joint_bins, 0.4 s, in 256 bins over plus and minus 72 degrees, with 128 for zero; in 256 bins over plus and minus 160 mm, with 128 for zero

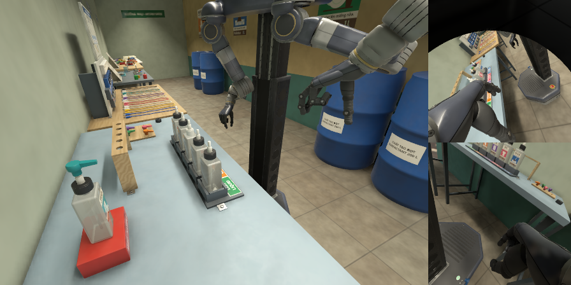R joints 51 -28 67 79 49 -105 -131, -45 -244 708, 2 21 -98, 99 15 5, 19, tips 15 23 124, 15 71 126, 6 44 75, -10 40 66, -22 39 60. L joints 106 73 -74 91 111 -115 -97, 240 450 1036, -1 0 -100, 0 100 0, 94, tips 15 8 124, 24 -101 125, 6 -101 125, -10 -40 66, -21 -39 60. Torso joints 630. Base. Camera 759 663 1222, -53 -71 -46, -79 62 -5

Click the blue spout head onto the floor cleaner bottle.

106 133 142 107 119 134 132 51 128 128 128 128 128 128 128 128 128 128 128 128 128 128 128 128 128 128 128 128 128 128 249 128 128 128 128 128 128 128 128 128 128 128 128 128 128 128 128 128 128 128
